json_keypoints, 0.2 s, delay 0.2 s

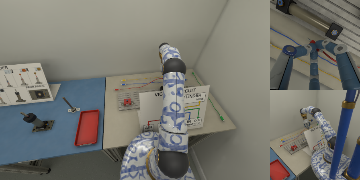R 617 -203 120, -14 -23 -96, 5 97 -24, 2, tips 0 -5 143, 11 3 145, -11 3 145. Base. Head -8 50. Camera 16 140 735, 64 -9 -77, -14 -99 0
{"arm": {"points": [634.2, -175.7, 235.2, 616.3, -214.0, 122.4, 617.3, -192.9, 117.2], "thumb": [0.0, -4.8, 142.8], "index": [10.6, 2.9, 145.1], "middle": [-10.5, 2.9, 145.5]}, "base": [0.0, 0.0, 0.000], "head": [-0.140, 0.871]}

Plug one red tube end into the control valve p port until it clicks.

{"arm": {"points": [594.5, -183.2, 269.7, 569.4, -150.6, 156.5, 568.6, -132.0, 163.8], "thumb": [0.0, 2.3, 138.6], "index": [-7.8, -4.6, 133.2], "middle": [8.5, -5.0, 133.5]}, "base": [0.1, 0.0, 0.000], "head": [-0.140, 0.870]}
